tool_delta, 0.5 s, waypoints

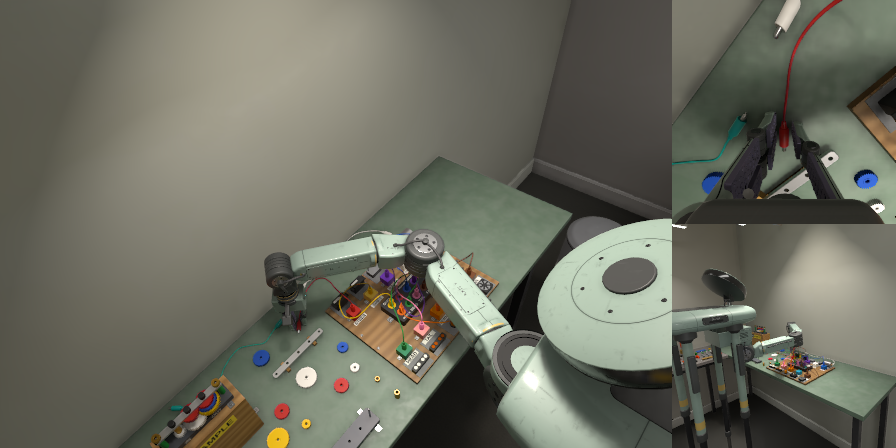R -262 1109 655, 0 100 0, 100 0 1, 20. Base. Camera 1129, -10 73 67, 99 14 0

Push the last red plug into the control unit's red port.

R500500482500500502490 B500500500
